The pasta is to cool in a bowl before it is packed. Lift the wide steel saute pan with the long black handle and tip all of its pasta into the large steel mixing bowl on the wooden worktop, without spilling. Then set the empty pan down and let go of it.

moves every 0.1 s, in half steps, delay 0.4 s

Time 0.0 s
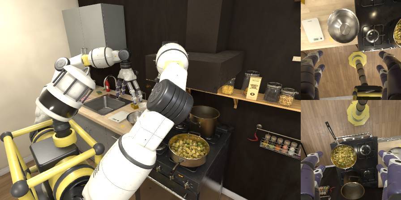C523 R527612490500600500432500573202t529383735i529616735m471616735r471384735e514557377 L453627566500600500568500427202t529617735i529383735m471383735r471617735e338565571

hold
R498506501e541538508 L500506500e505528522
R498520501e595604524 L500520500e518578554
R504540503e618656541 L504540503e527618572
R508556502e603666551 L505554504e535634570
R504560498e568636543 L500558500e539636563
R501552497e529586525 L497552499e537620548
R499542498e505554513 L497544499e537606535
R500534500e497540511 L500536500e541598526
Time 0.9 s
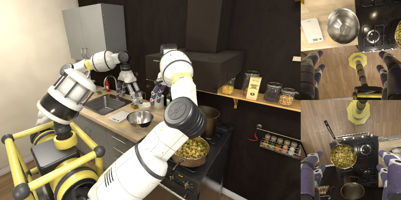C523 R526617491502600501432500573202t529383735i529617735m471617735r471383735e528575380 L454632566501600501568500427202t529617735i529383735m471383735r471617735e340578580

R500524500e493532508 L500526500e540584519
Le527544508
hold
hold
hold
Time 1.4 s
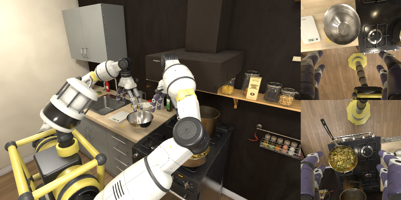C523 R527629490500600500432500573202t529383735i529616735m471617735r471383735e537598385 L453644566501600500568499427202t529617735i529383735m471383735r471617735e348609592

hold
R507504492e500498487 L501504497497502499500t500489500i500511500m500511500r500489500e497498499
R514504479502500499500e502492470 L501508490496506497500t500488500i500512500m500512500r500488500e490494499
R528508460504500498500e503482439 L507518483494510497500t500490500i500511500m500511500r500489500e482492501
R542512443504500495500e501474413 L514528475490514494500t500494500i500511500m500511500r500489500e479494502
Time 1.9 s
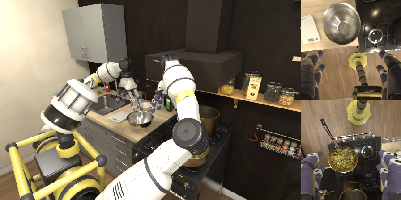C523 R527629490500600500432500573202t529383735i529616735m471617735r471383735e536599386 L453645566500600500568500427202t529617735i529383735m471383735r471617735e352614593

R556518427504500495500e498474392 L514538463484520491500t500495500i500511500m500511500r500489500e475504509
R562520417507500496500e509494386 L516544453480524488500t500494500i500511500m500511500r500489500e479526520
R564518413507500496500e522518393 L514544447476526486500t500493500i500511500m500511500r500489500
R567520414504502495500e526530404 L513544445476526486500t500492500i500511500m500511500r500489500
R564520413504502495500e523536408 L509542441474526485500t500492500i500511500m500511500r500489500
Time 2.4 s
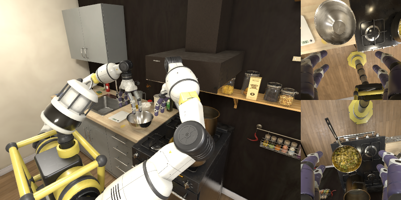C523 R534632481503600501432501573202t529383735i529617735m471617735r471383735e536596375 L455650562503600494561494421175t529602735i529402735m471401735r471599735e349613593

R564520413503500494500e521538412 L507538437474526485500t500492500i500511500m500511500r500489500
R564520413502500495500e516540416 L505534434471524484500t500491500i500511500m500511500r500489500
R567522414502502495500e513540418 L503532430471524484500t500491500i500511500m500511500r500489500
R564522416502502495500e509542420 L499526430468522483500t500491500i500511500m500511500r500488500e491576530
R564520413502500495500e507544421 L498522428468520483500t500490500i500512500m500512500r500488500e496586530
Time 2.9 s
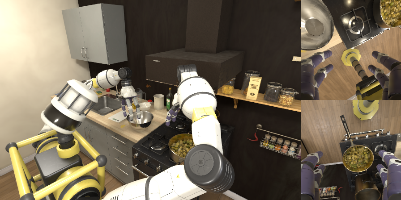C523 R551637458507599508432499573202t529383735i529616735m471617735r471383735e541600346 L459661546511596474539472412145t529589735i529419735m471419735r471581735e346623599

R564520413502500495500e505548425 L498518428468518483500t500490500i500512500m500512500r500488500e494582526
R564522413502502495500e501550427 L497514427468518483500t500490500i500512500m500512500r500488500
R564522413503502494500e499550430 L496508425467518481500t500489500i500512500m500512500r500488500
R566520412503502494500e497550431 L496506425464516481500t500489500i500510500m500510500r500490500
R564520413503502494500e494548435 L496500425464514481500t500488500i500505500m500505500r500495500
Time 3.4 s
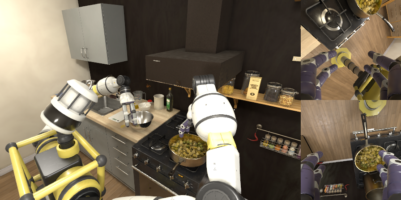C523 R568643435512599512431499573202t529383735i529617735m471617735r471383735e545612323 L459667526517585450514448416111t529574735i529437735m471437735r471563735e344640606

R564522416503502494500 L496496429464512481500t500488500i500503500m500503500r500497500
R564522413502502492500 L498490428464510481500t500497499i500505499m500505499r500495499
R565522415501502493500 L500488429464508479500t500490498i500519496m500519496r500481496
R558520423502502495500e489542454 L505484429462506480500t500495499i500506499m500506499r500495499
R548516438502502495500e488532461 L508480434462502480500t500486498i500513497m500513497r500487497
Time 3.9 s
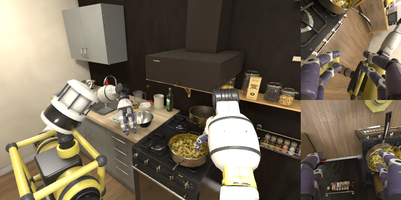C523 R586648412516597517431498573202t529383735i529617735m471617735r471383735e544627303 L459668505520565427493427432079t529555735i529451735m471451735r471549735e342658610

R533510455 L511476437462500480500t500501501i500489502m500489502r500511502
R520506473 L518476440462496480500
R510502490498502496500 L526478443463492481500e505588493
L532476446463488481500e509586488
L541478450464486483500i500499500m500499500r500501500e516582487
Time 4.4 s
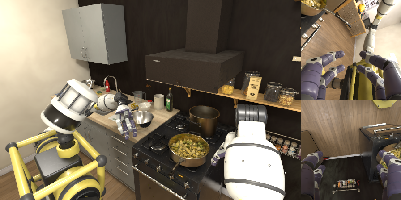C523 R600654392520596521431498573202t529383735i529616735m471617735r471383735e542640289 L460662486526537411475414456050t529541733i529466732m471465732r471535732e342677611

L550484457465482485500
L562492460467478489500
L569496463467474490500
L577508465470470496500
L585520468474466498500
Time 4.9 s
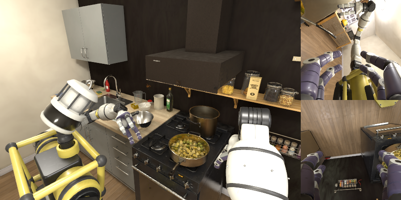C523 R602654390521596520432500573202t529383735i529617735m471617735r471383735e541642287 L469655472537505407464409480068t529547734i529453734m471453734r471547734e346695609

L591534467480464502500
L589544470485466506500e551390502
L586556474491466512500e559360500
L582566474497468515500e571348489
L577576474501470518500e579348478
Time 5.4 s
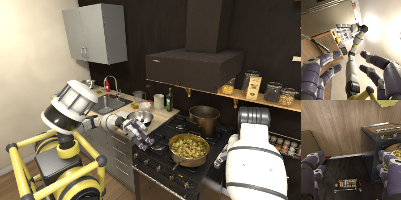C523 R602654390521596520432500573202t529383735i529617735m471617735r471383735e541642287 L490655462558482420462408494069t529547734i529453734m471453734r471547734e356706604

R502500499e499502498 L570576474504474520500e583364464
L562580471508476523500e583376455
L556580470510478522500e582386449
L544568472509482520500e569404451
L531556477508488519500e554426457
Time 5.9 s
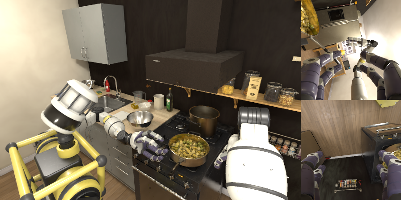C523 R602654390521596520432500573202t529383735i529617735m471617735r471383735e541642287 L513671455577482439472404493069t529547734i529453734m471453734r471547734e374684601

L518538483508492514500e536442469
L510524490507494510500
hold
L504502498
hold
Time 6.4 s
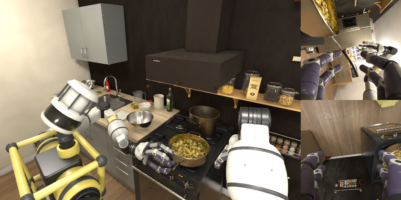C523 R603654390521596520432500573202t529383735i529617735m471617735r471383735e541642287 L525689449587496450487402486069t529547734i529453734m471453734r471547734e392667590

hold
L507500496
L515500490
L525500484
L533500482
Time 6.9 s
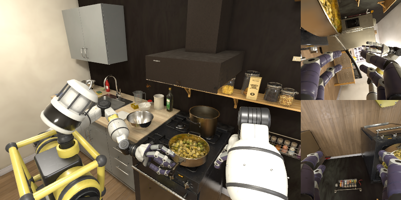C523 R602654390521596520432500573202t529383735i529617735m471617735r471383735e541642287 L526692448588500452491402483069t529547734i529453734m471453734r471547734e395662587

L530500484
L519500490
L507500496
L502500499
hold
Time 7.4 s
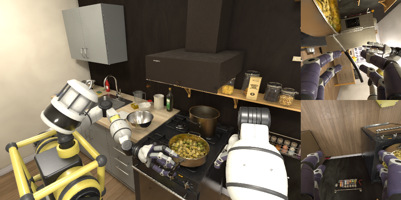C523 R602654390521596520432500573202t529383735i529617735m471617735r471383735e541642287 L532692445588500452491402483069t529547734i529453734m471453734r471547734e399661584

hold
L500500500t500495500i500505500m500505500r500495500
L502500499500498500500
Lt500495500i500505500m500505500r500495500
Lt500495500i500505500m500505500r500495500
Lt500495500i500505500m500505500r500495500
Lt500495500i500505500m500505500r500495500
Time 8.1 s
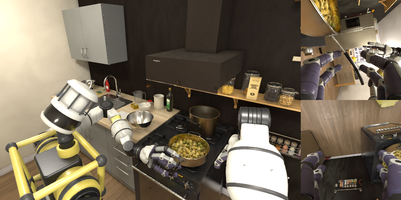C523 R602654390521596520432500573202t529383735i529617735m471617735r471383735e541642287 L534692444588500452491402483066t529546734i529454734m471454734r471546734e401661582

Lt500495500i500505500m500505500r500501500
Lt500495500i500499500m500505500r500501500
Lt500495500i500499500m500504500
Lt500495500m500504500
Lt500495500m500504500
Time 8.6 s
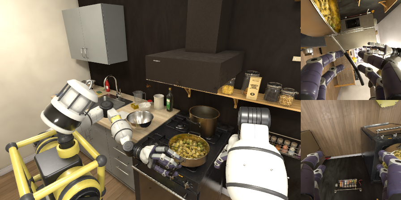C523 R602654390521596520432500573202t529383735i529617735m471617735r471383735e541642287 L534692444588500453491402483050t529537734i529462734m471462734r471539735e402661581

Lt500496500m500504500
Lt500496500m500504500
Lt500496500m500504500
Lt500496500m500504500
Lt500496500m500504500
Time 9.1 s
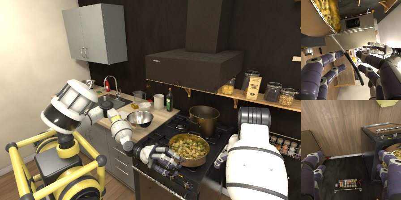C523 R602654390521596520432500573202t529383735i529617735m471617735r471383735e541642287 L534692444588500453491402483041t529529734i529461735m471469734r471540735e402661581

Lt500496500m500504500
Lt500496500m500504500
Lt500496500m500504500
Lt500496500m500504500
Lt500496500m500504500
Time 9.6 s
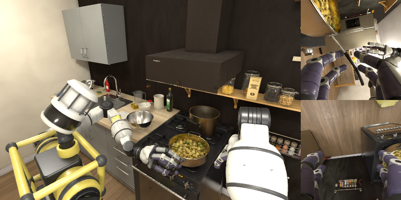C523 R602654390521596520432500573202t529383735i529617735m471617735r471383735e541642287 L534692444588500453491402483035t529522734i529461735m471475734r471540735e402661581

Lt500496500m500504500
Lt500496500m500504500
Lt500496500m500504500
Lt500496500m500505500
Lm500505500
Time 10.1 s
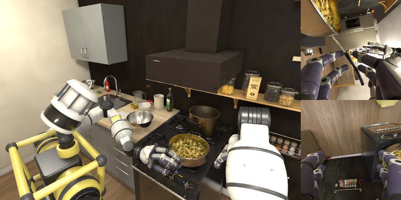C523 R602654390521596520432500573202t529383735i529617735m471617735r471383735e541642287 L534692444588500453491402483028t529515734i529461735m471481734r471540735e402661581

Lm500505500
Lt500498499i500505499m500503498r500495499
Lt500489495i500518495m500514493r500482495
Lt500480490i500533489m500527485r500467489
Lt500477487i500542483m500533481r500458484
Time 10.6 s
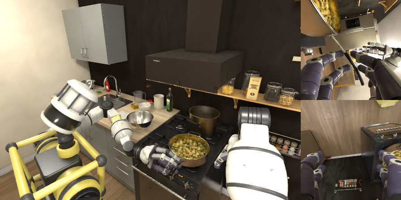C523 R602654390521596520432500573202t529383735i529617735m471617735r471383735e541642287 L534692444588500453491402483022t529509734i529461735m471488734r471540735e402661581

Li500542482m500524485r500459483
L498500501i500541483m500523486r500460484
hold
hold
hold
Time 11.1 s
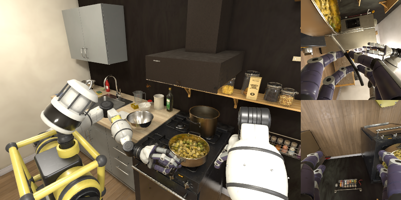C523 R602654390521596520432500573202t529383735i529617735m471617735r471383735e541642287 L534692444588500453492402484010t530501731i529465734m471501728r471536734e402661581

L498498501507500496500
L498498501509500495500
L497496499512500493500
L497492499516500491500
L497490499519500490500
L497488499523500488500t499483490
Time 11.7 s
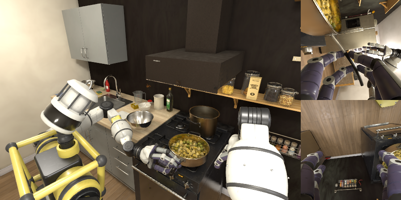C523 R603654390521596520432500573202t529383735i529617735m471617735r471383735e541642287 L534692444588500453492402485010t530501731i529466734m471501728r471535733e402662581

L497486499525500487500
L496484497528500485500t499486492m500524486
L496480497532500483500
L498474496534500479500t499486491m500525485r500461484
L498466496536500478500
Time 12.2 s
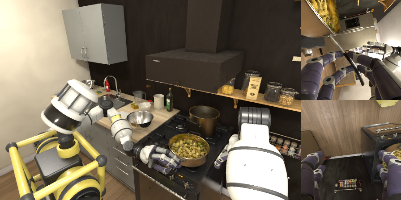C523 R603654390521596520432500573202t529383735i529617735m471617735r471383735e541642287 L534691444588501452490402480010t530498729i529462734m471501728r471535733e402659581

L497458495
L497450495i500552481
L496450493t499492495
L497446495
L497454495543500474500
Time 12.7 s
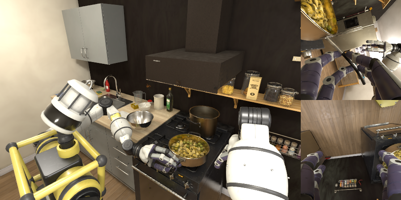C523 R603654390521596520432500573202t529383735i529617735m471617735r471383735e541642287 L533689443588501452487404475013t530492726i529454735m471501729r471537734e401654580

L497464495e497426474
L498474496546500471500e499442478
L499484498541500475500e500450479
Le499454482
L499490498538500477500e499454482
